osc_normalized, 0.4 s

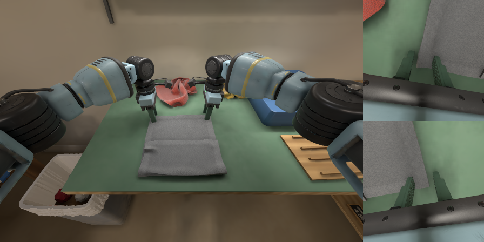R 668 -110 15, -6 9 -99, 100 0 -6, 36. L 655 119 14, -6 -9 -99, -100 -5 6, 36. Base. Head 0 45. Camera 224 0 415, 71 0 -71, 0 -100 0

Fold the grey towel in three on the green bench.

[-0.028, 0.002, -0.011, 0.000, 0.000, 0.000, 0.49, -0.028, 0.004, 0.002, 0.003, -0.007, -0.002, 0.49, 0.000, 0.000, 0.000, 0.000, 0.000]
